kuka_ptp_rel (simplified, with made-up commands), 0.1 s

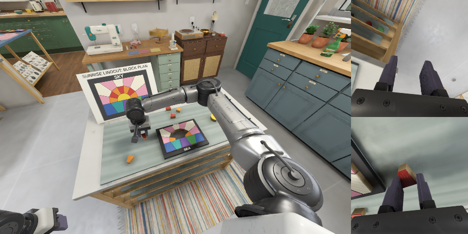R joints 86 53 -94 101 87 -84 96, 528 -294 806, 0 0 -100, 74 68 0, 26. L joints 82 34 -86 102 83 -91 47, 520 132 821, 0 1 -100, 35 94 1, 42. Torso joints 253. Base. Head -60 47. Camera 200 -69 1322, 34 -59 -74, -87 -50 0

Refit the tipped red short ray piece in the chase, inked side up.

R: PTP_REL {A1 0.06, A2 -0.01, A3 0.06, A4 -0.03, A5 0.06, A6 -0.10, A7 -0.03}
R: GRIP(20.3)
